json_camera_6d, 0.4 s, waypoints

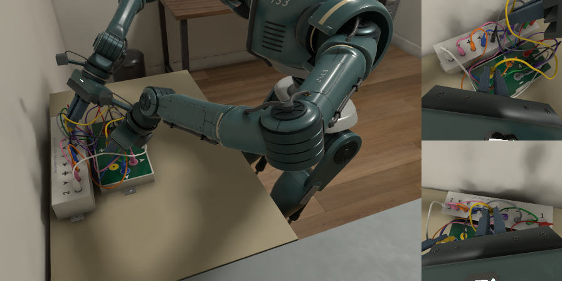R -351 -48 857, -50 86 13, -67 -48 56, 10. L -235 14 819, -63 43 64, 35 -58 73, 10. Base. Camera 634, -1 -77 -64
{"right": {"position": [-0.351, -0.048, 0.857], "rotation": [-0.543, -0.197, -0.816, -0.675, -0.476, 0.564], "gripper": 0.010}, "left": {"position": [-0.235, 0.014, 0.819], "rotation": [-0.694, -0.686, -0.219, 0.347, -0.585, 0.733], "gripper": 0.010}, "base": [0.000, 0.000, 0.000]}

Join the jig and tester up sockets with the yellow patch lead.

{"right": {"position": [-0.350, -0.026, 0.874], "rotation": [-0.545, -0.242, -0.803, -0.657, -0.472, 0.588], "gripper": 0.000}, "left": {"position": [-0.236, 0.036, 0.837], "rotation": [-0.676, -0.689, -0.262, 0.330, -0.601, 0.728], "gripper": 0.000}, "base": [0.000, 0.000, 0.000]}
